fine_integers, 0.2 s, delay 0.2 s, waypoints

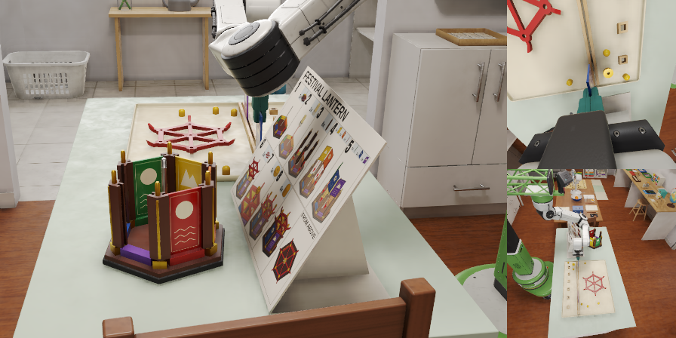R 551 -174 133, 0 0 -100, -100 3 0, 3. Base. Camera 768 1096 557, -15 -91 -39, -99 15 2
55061,-17395,13289,-21852,22533,8,298,0,0,0

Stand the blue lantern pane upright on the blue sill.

58586,-15438,16167,-21794,22555,-4,0,-1,-14,-2
